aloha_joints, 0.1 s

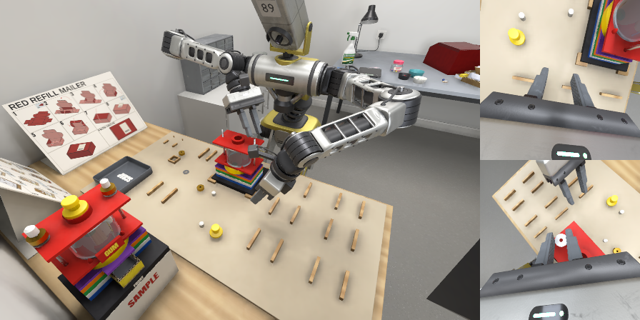R joints 118 26 -99 111 -81 51 28, 417 56 1043, 30 53 -80, 87 -49 0, 21. L joints 101 38 -105 75 -56 69 -60, 538 142 932, 0 -47 -88, -100 -1 0, 42. Torso joints 345. Base. Camera 930 336 1398, -66 -43 -62, -52 85 -3
[1.764, 0.664, -1.833, 1.312, -0.969, 1.207, -1.042, 0.38, 2.058, 0.456, -1.725, 1.932, -1.420, 0.888, 0.481, 0.19, 0.345, 0.000, 0.000, 0.000]

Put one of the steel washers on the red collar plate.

[1.765, 0.663, -1.833, 1.313, -0.970, 1.206, -1.041, 0.38, 2.051, 0.432, -1.727, 1.907, -1.429, 0.882, 0.483, 0.15, 0.345, 0.000, 0.000, 0.000]
